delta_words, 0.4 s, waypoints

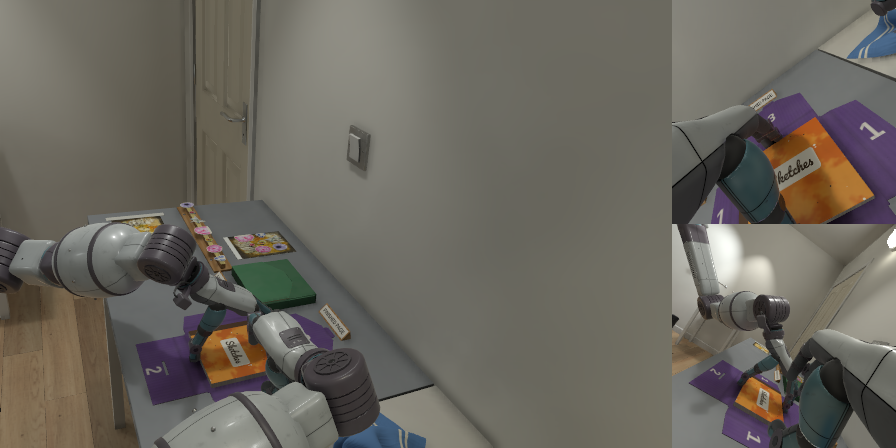R -69 587 744, -26 82 51, -37 -58 73, 39, tips 22 17 145, 22 100 146, 8 54 93. L -143 695 927, 0 100 4, -88 2 -47, 119, tips 21 18 148, 30 -133 152, 6 -134 152. Base. Camera 713, 4 40 91, 100 -9 0

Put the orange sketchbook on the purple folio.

R right 0 open 1t501500500i500500500m500500499 L down 5 tipaway 0t500501500i500500500m500500500 B500500500
